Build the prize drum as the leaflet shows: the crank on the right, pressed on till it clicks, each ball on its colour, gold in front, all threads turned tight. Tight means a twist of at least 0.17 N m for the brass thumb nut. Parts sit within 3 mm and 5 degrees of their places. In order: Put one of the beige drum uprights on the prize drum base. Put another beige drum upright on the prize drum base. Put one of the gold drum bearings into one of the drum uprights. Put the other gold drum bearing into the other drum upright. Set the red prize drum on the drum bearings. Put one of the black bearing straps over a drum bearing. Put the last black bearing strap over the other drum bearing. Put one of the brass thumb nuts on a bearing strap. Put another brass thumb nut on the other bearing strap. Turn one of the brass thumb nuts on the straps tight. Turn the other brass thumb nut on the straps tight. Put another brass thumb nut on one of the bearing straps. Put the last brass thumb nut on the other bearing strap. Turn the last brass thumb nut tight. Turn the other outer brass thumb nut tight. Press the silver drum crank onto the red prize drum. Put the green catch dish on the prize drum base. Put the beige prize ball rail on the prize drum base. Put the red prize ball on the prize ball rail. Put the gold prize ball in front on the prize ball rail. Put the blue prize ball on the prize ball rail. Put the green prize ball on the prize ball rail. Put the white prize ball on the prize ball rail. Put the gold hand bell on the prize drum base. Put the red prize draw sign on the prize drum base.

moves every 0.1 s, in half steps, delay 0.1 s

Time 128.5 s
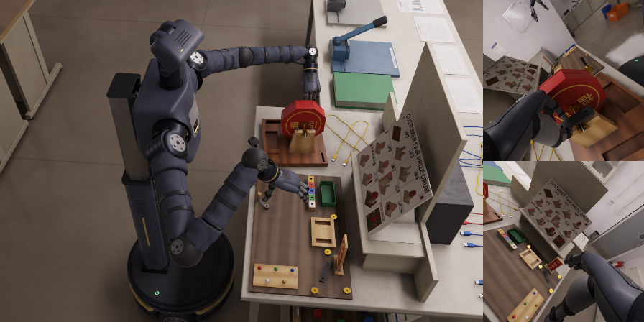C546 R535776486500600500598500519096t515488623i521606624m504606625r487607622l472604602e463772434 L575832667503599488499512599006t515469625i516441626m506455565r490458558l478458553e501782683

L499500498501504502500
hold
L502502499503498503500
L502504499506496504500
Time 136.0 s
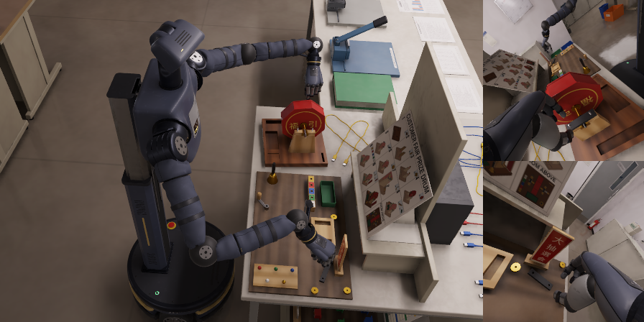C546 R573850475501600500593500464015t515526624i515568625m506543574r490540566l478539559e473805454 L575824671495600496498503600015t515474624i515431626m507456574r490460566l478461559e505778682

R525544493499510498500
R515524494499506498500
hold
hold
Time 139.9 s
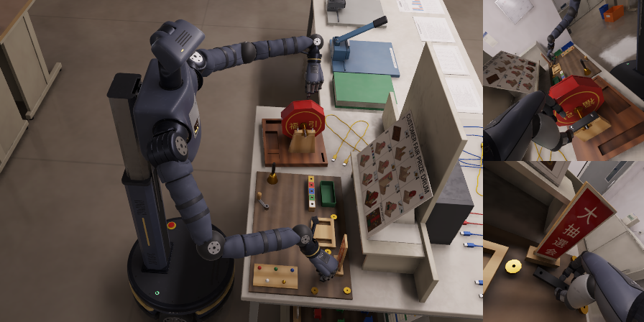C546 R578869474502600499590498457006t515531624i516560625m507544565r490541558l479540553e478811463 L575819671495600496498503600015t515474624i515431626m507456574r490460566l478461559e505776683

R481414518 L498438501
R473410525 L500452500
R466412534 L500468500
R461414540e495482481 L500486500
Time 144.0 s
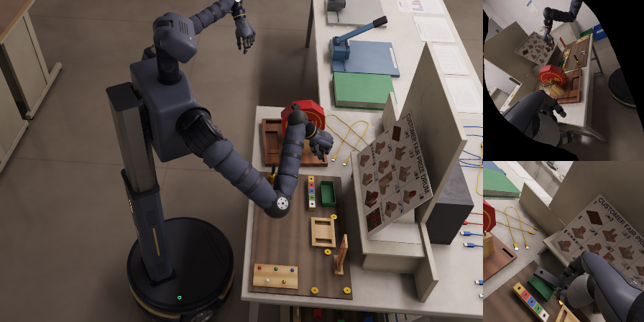C546 R577815574504600500598496519006t515532624i516560625m507545564r490542557l478541552e531802498 L502804731498600495447503585015t515474624i515431626m507456574r490460566l478461559e436770706

R498510552498464494500
R498510552498464494500
R495510551498464494500
R495510551498462494500
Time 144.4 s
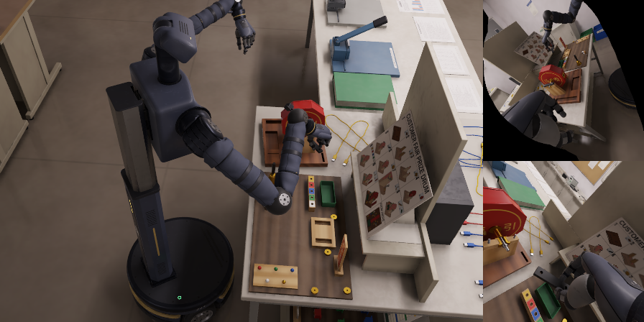C546 R577817585508600498589494545006t515532624i516560625m507545564r490542557l478541552e533802502 L502804731498600494447503585015t515474624i515431626m507456574r490460566l478461559e436770706

R497510550498462494500
R498510552499464496500
R498510552499464496500
R497510550498464494500
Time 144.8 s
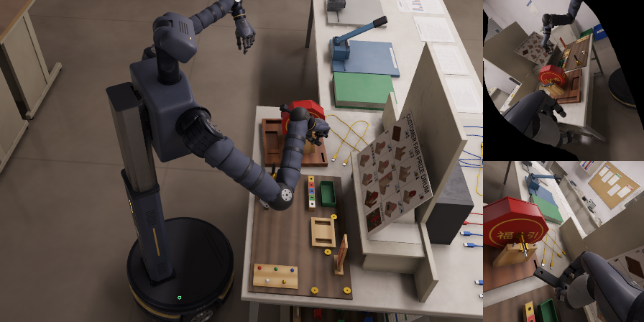C546 R576820598512599499570492571006t515532624i516560625m507545564r490542557l478541552e535801508 L502804731498600495447503585015t515474624i515431626m507456574r490460566l478461559e436770706

R497508550498464494500
R495510551498464494500
R495510551498464494500
R497512550497462497500
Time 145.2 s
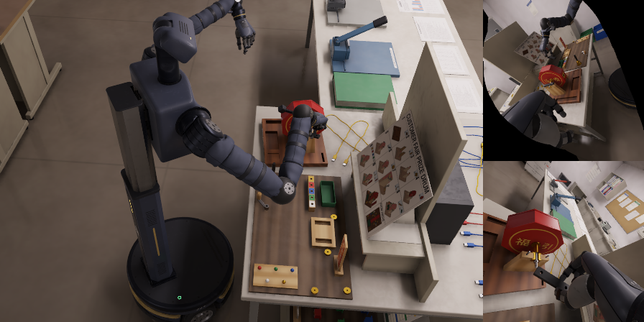C546 R575822610516599501547492588006t515532624i516560625m507545564r490542557l478541552e537800515 L502804731498600495447503585015t515474624i515431626m507456574r490460566l478461559e436770706

R497510550499462496500
R497510550498464494500
R497508550498464494500
R497508548498466494500
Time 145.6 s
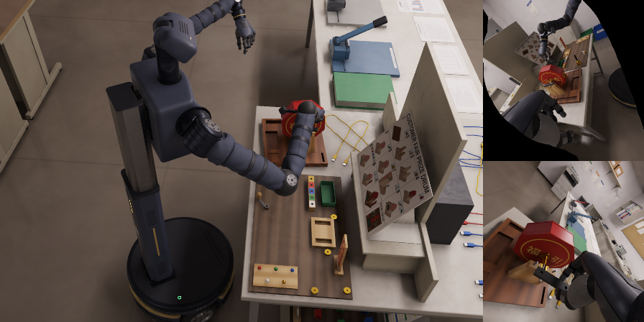C546 R575824619519598503524493597006t515532624i516560625m507545564r490542557l478541552e539799521 L502804731498600495447503585015t515474624i515431626m507456574r490460566l478461559e436770706

R497508544499468496500
R497506533499476496500
R499504522499484498500
R499502509
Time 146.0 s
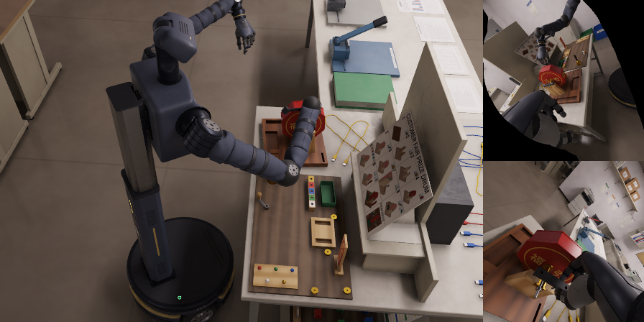C546 R574826629521598506500494600006t515532624i516560625m507545564r490542557l478541552e541797529 L502804731498600494447503585015t515474624i515431626m507456574r490460566l478461559e436770706

hold
hold
hold
hold
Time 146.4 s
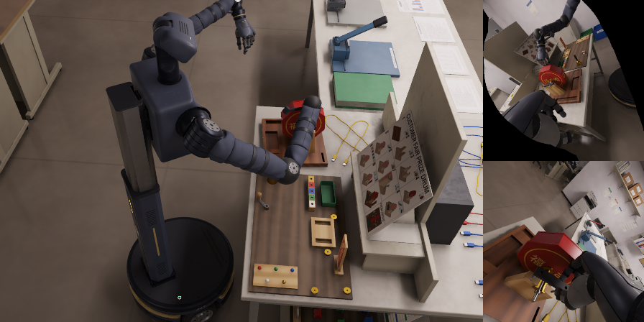C546 R574826630521598506497494600006t515532624i516560625m507545564r490542557l478541552e541796531 L502804731498600494447503585015t515474624i515431626m507456574r490460566l478461559e436770706

R500504500499500503500
R499508498498500507500
R499510498499498509500
R501510497501498508500
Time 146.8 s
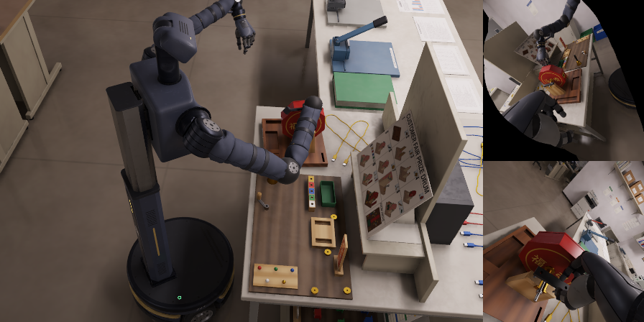C546 R574827630518598506497495600006t515532624i516560625m507545564r490542557l478541552e541796531 L502804731498600494447503585015t515474624i515431626m507456574r490460566l478461559e436770706

R501508497
R499506498
hold
R500502500
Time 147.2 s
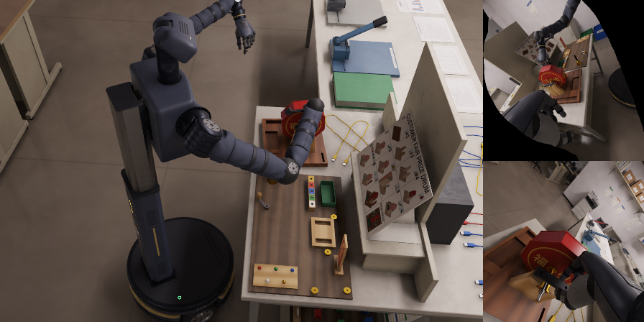C546 R574829630515599506497494600006t515532624i516560625m507545564r490542557l478541552e540797531 L502804731498600494447503585015t515474624i515431626m507456574r490460566l478461559e436770706

R500502500
R500502500
R502500499
R502500499
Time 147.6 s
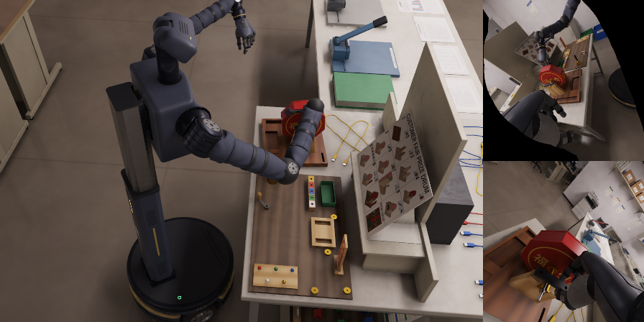C546 R574830630515599506497494600006t515532624i516560625m507545564r490542557l478541552e540797531 L502804731498600494447503585015t515474624i515431626m507456574r490460566l478461559e436770706

R502500499
hold
R500502500
hold
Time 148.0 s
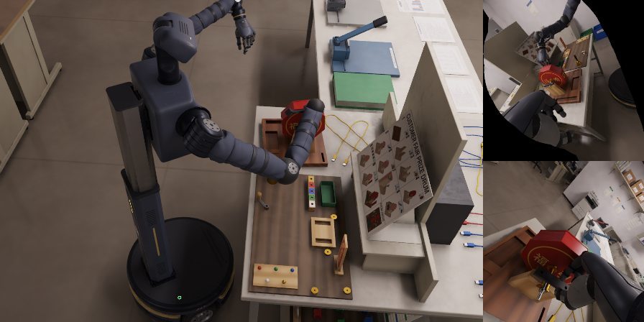C546 R574830630515599506497494600006t515532624i516560625m507545564r490542557l478541552e540797531 L502804731498600494447503585015t515474624i515431626m507456574r490460566l478461559e436770706

R500502500499500503500
R500502500500500504500
R502504499502502506500
R503506497505502509500
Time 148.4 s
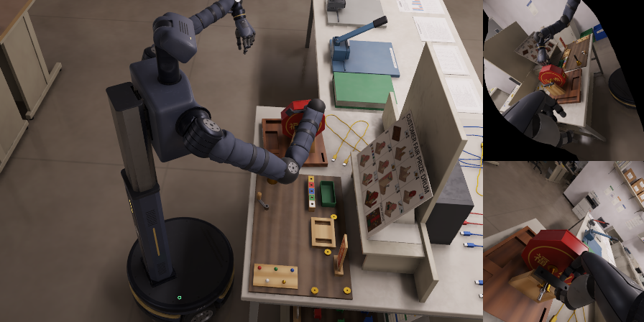C546 R574831630513599506497494600006t515532624i516560625m507545564r490542557l478541552e540797532 L502804731498600494447503585015t515474624i515431626m507456574r490460566l478461559e436770706

R503506497508502510500
R503504497508502510500
R503504497506500511500
R501504497503500509500
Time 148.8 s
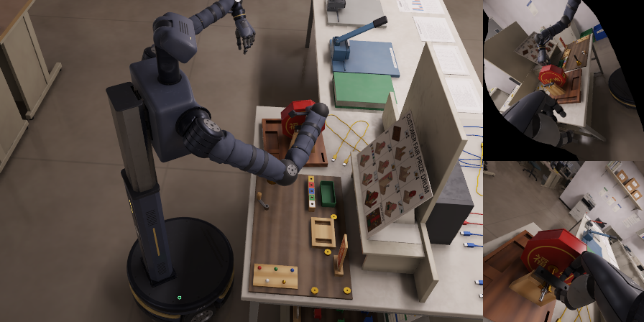C546 R575832630505599511499489599006t515532624i516560625m507545564r490542557l478541552e539798531 L502804731498600494447503585015t515474624i515431626m507456574r490460566l478461559e436770706

R500502500502498506500
hold
R501502502501496502500
hold
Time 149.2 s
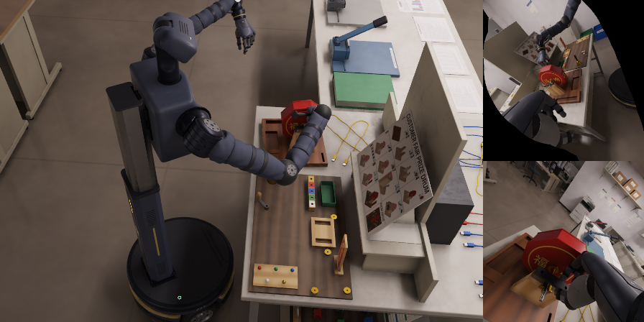C546 R575832630502599513498487599006t515532624i516561625m507545564r490542557l478541552e539799531 L502804731498600494447503585015t515474624i515431626m507456574r490460566l478461559e436770706

R501502502500496500500
R501500502498496501500
R498500501
R498500501498498501500
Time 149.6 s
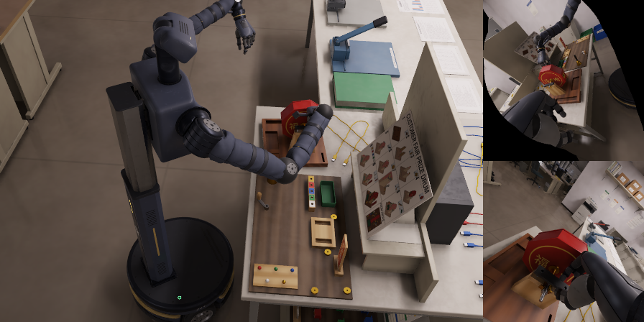C546 R575832630500599512495488599006t515532624i516561625m507545564r490542557l478541552e539798533 L502804731498600494447503585015t515474624i515431626m507456574r490460566l478461559e436770706

R500500500496500501500
R503502501495502504500
R503506501491504505500
R500506500491504505500
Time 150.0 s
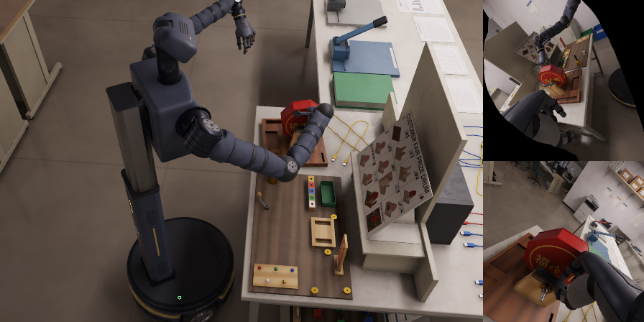C546 R575833630498600509496491600006t516532624i516561625m507545564r490542557l478541552e540797534 L502804731498600494447503585015t515474624i515431626m507456574r490460566l478461559e436770706

R500504500495502504500
hold
hold
R500506500499500503500
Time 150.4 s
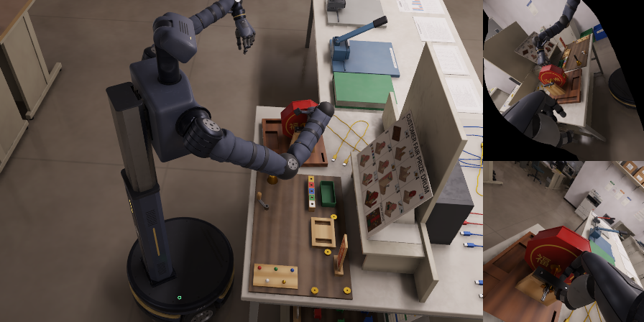C546 R575834630496600505498494600006t515532624i516561625m507545564r490542557l478541552e540796536 L502804731498600494447503585015t515474624i515431626m507456574r490460566l478461559e436770706

R500510500
R500510500499500503500
R500510500498500501500
R500508500
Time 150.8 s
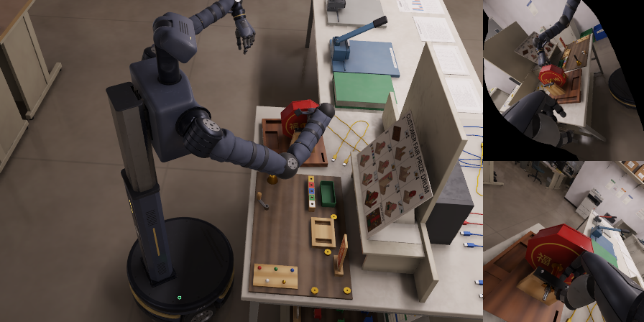C546 R575836630494600504498495600006t515532624i516561625m507545564r490542557l478541552e540796537 L502804731498600494447503585015t515474624i515431626m507456574r490460566l478461559e436770706

R500504500
R500502500
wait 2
Rt500503499i500497499
Rt499500500i500500501
Rt500498500i500501500
Rt500497500i500503500
Rt500496500i500504499
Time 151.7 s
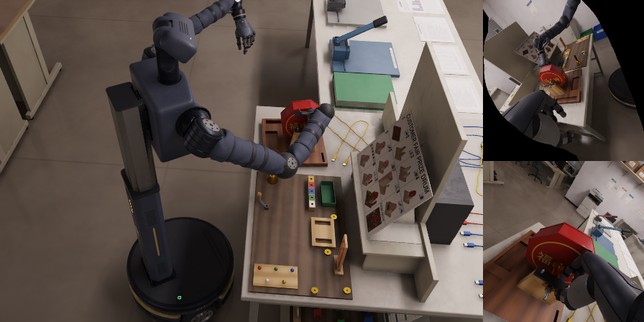C546 R575837630494600504498496600008t515531624i516562626m507545564r490542557l478541552e540797538 L502804731498600494447503585015t515474624i515431626m507456574r490460566l478461559e436770706

hold
Ri500503500m500499503r500499503l500499502
Rt500499500i499502500m500499505r501497503l501497503
Rm500500505r500499506l501498505
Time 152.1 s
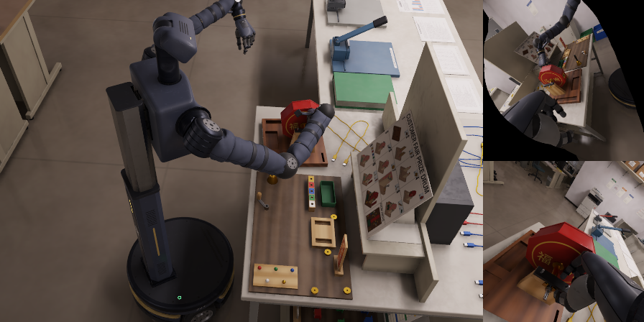C546 R575837630494600504498496600013t515527624i516566625m507544565r490541558l478541552e540797538 L502804731498600494447503585015t515474624i515431626m507456574r490460566l478461559e436770706

Rt500499500i500501500m499500504r500500504
Rm499501503r500500503l500500503
Rm500500502r500500502l500500503
Rm500500502r500500502l500500502
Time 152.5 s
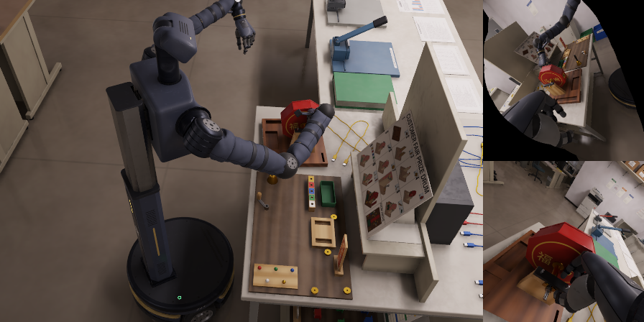C546 R575837630494600504498496600015t515526624i515568625m506544571r490539564l479539558e540797538 L502804731498600494447503585015t515474624i515431626m507456574r490460566l478461559e436770706

R499494498t500495500i499504500m500500502
R499486498m500500502
R501470491m500500502
R502452478500502500500
R508446459498506501500i500501500e516478458
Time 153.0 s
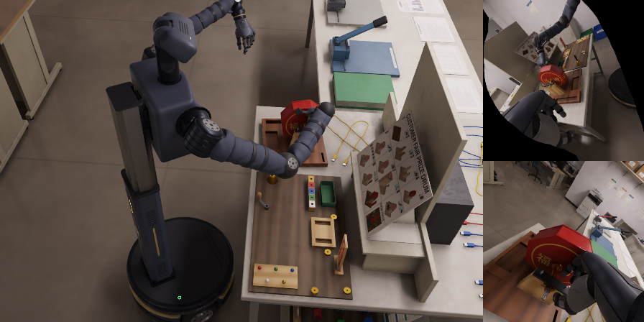C546 R575834629494600504498496600021t515522624i515572625m506544574r490540565l478539559e540796537 L502804731498600494447503585015t515474624i515431626m507456574r490460566l478461559e436770706

R512454436498510501500e513482438
R518466417500514500500r500500501e504494424
R524478404500518500500
R526486397498522501500
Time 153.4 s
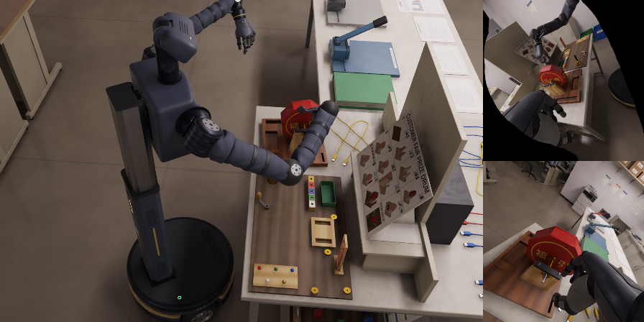C546 R578823616495600504505496600022t515521624i515572625m506544574r490540566l478539559e543793524 L502804731498600494447504585015t515474624i515431626m507456574r490460566l478461559e436770706

R526488397498522501500
R526488399498520501500
R526488399498520501500
R526488397500522500500
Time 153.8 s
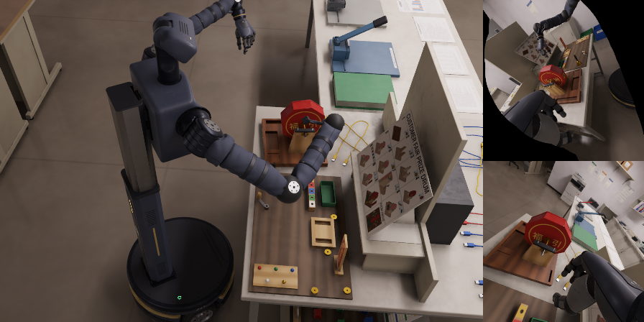C546 R584820594496600504522497598022t515521624i515572625m506544574r490540566l479539559e540792504 L502804731498600494447504585015t515474624i515431626m507456574r490460566l478461559e436770706

R526488397500522500500
R526488397498520501500
R526486399498520501500
R526488399498522501500
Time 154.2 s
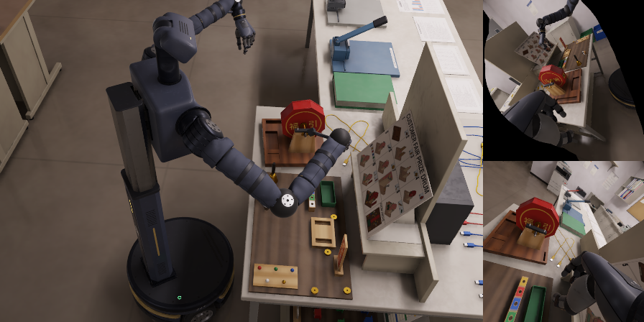C546 R590818571497600504537497593022t515521624i515572625m506544574r490540566l479539559e534788487 L502804731498600494447504585015t515474624i515431626m507456574r490460566l478461559e436770706

R526488399497522499500
R528488396497522499500
R528486396500520500500e470458447
R526488399500520500500
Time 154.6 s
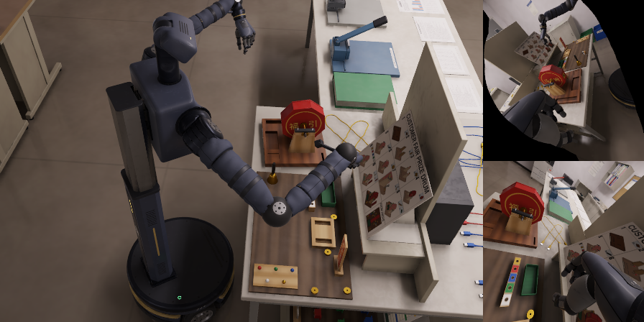C546 R596815548498600503552498585022t515521624i515572625m506544574r490540566l479539559e527781474 L502804731498600494447504585015t515474624i515431626m507456574r490460566l478461559e436770706

R526488399497522499500
R526488399497522499500
R526486397498520501500
R526488397500520500500
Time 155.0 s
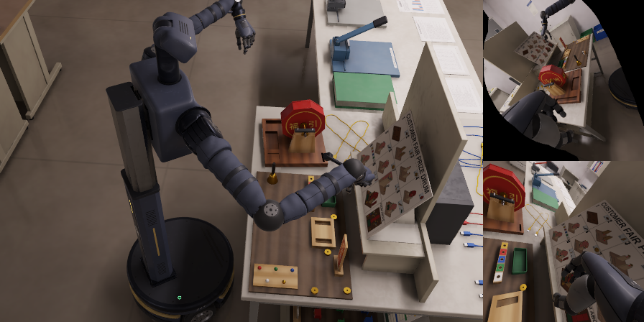C546 R602812525499600503566498576022t515521624i515572625m506544574r490540566l479539559e521772464 L502804731498600494447504585015t515474624i515431626m507456574r490460566l478461559e436769706

R526488399499522498500
R526488399497522499500
R526488397498522501500
R526488399498520501500
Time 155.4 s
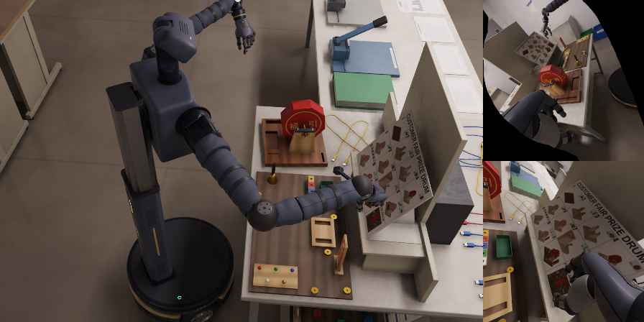C546 R608809502500600503577498564022t515521624i515572625m506544574r490540566l479539559e517765459 L502804731498600494447504585015t515474624i515431626m507456574r490460566l478461559e436769706

R528494402497520499500
R531508412497516499500
R539528426499510498500
R545552443500506500500
